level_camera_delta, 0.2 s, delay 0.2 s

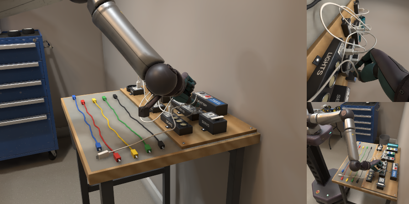R 121 308 837, 71 63 31, -28 -16 95, 0, tips 13 36 124, 16 56 126, 7 45 63, -10 43 55, -22 42 51. Base. Camera 1190, -1 34 94, 100 2 0

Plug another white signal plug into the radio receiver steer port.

R500503500t503513496i502487496m500500500r500500500l501499501 B500500500
